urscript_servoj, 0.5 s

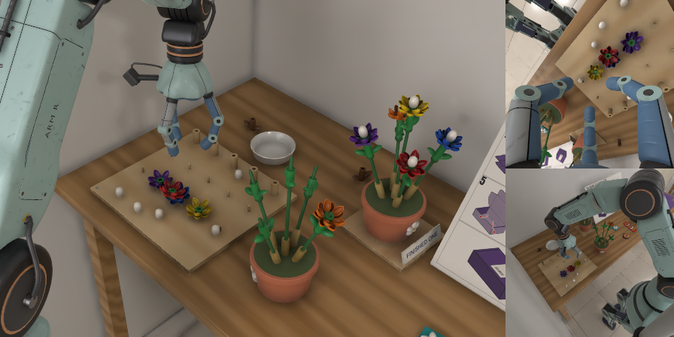R joints -25 25 95 -8 65 13, 411 180 952, -18 -14 -97, 94 25 -21, 52, tips 0 -34 147, 30 17 146, -29 17 147. Torso joints 248. Base. Camera -164 -546 1658, 55 54 -64, 71 -71 2
servoj([-0.4346, 0.4435, 1.6527, -0.1319, 1.1300, 0.2347])
rq_move(161)
set_thumb([0.000, -0.034, 0.147])
set_index([0.030, 0.017, 0.146])
set_middle([-0.029, 0.017, 0.147])
set_torso([0.248])
set_base([0.000, 0.000, 0.0000])

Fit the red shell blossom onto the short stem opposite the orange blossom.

servoj([-0.3766, 0.5740, 1.6025, 0.0568, 1.0791, 0.4392])
